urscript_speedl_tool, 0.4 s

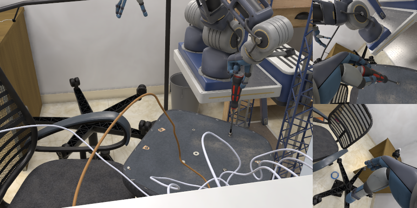R -89 337 1220, 0 100 0, -98 0 -18, 81, tips 13 -10 103, 18 89 104, 3 90 105, -11 90 102. L 245 433 857, -2 100 4, 36 5 -93, 21, tips 14 -20 104, 20 -52 105, 7 -55 105, -8 -36 47. Camera 1289, 0 51 86, 100 -1 0

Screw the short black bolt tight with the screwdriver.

speedl(in_tool([0.000, 0.000, 0.000, 0.00, 0.00, 0.00]), a=5) # right
rq_move(0) # right
set_thumb([0.000, 0.000, 0.000]) # right
set_index([0.000, 0.000, 0.000]) # right
set_middle([0.000, 0.000, 0.000]) # right
set_ring([0.000, 0.000, 0.000]) # right
speedl(in_tool([0.001, 0.003, -0.006, 0.00, 0.03, 0.55]), a=5) # left
rq_move(238) # left
set_thumb([0.000, 0.000, 0.000]) # left
set_index([0.000, 0.000, 0.000]) # left
set_middle([0.000, 0.000, 0.000]) # left
set_ring([0.000, 0.000, 0.000]) # left
